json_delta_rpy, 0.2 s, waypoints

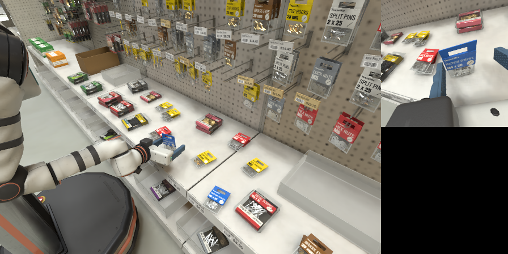R 400 -145 51, 88 34 -32, 36 -93 0, 90. Camera 87 -697 582, 52 61 -60, 73 -68 -5

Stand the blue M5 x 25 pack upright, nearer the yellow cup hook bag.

{"arm": {"position": {"x": -1.7, "y": 2.7, "z": 0.1}}}
